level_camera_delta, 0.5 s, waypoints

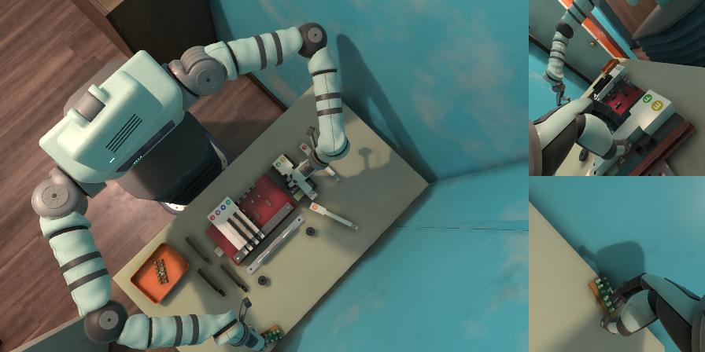R -7 1155 -332, 1 100 -1, 71 -2 -71, 26, tips 13 20 105, 20 58 106, 6 59 106. L 117 1150 145, -8 99 -7, 71 10 70, 21, tips 13 -23 104, 20 -56 105, 6 -56 105. Base. Camera 1208, 1 99 13, 100 -1 0

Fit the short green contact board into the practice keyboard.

R544511475498525500499t499500500i500499500m500499500 L499500500500500500485t501485496i499506498m499507498 B500500500
